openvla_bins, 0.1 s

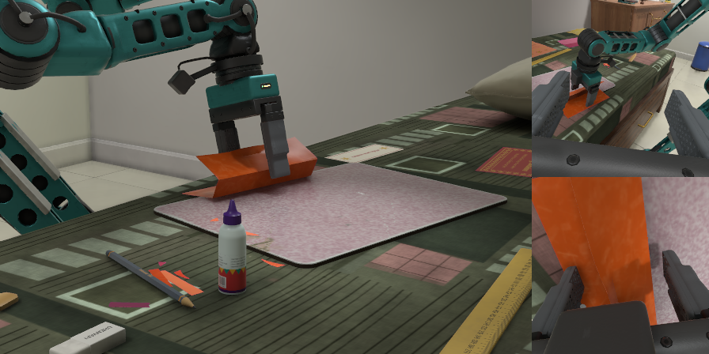R -13 -8 1131, 18 98 5, 66 -8 -75, 81. L -105 -344 1421, -6 31 -95, -99 7 8, 94. Camera 299, 1 -97 -25

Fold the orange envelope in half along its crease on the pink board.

129 127 127 128 128 128 220 128 128 128 128 128 128 255
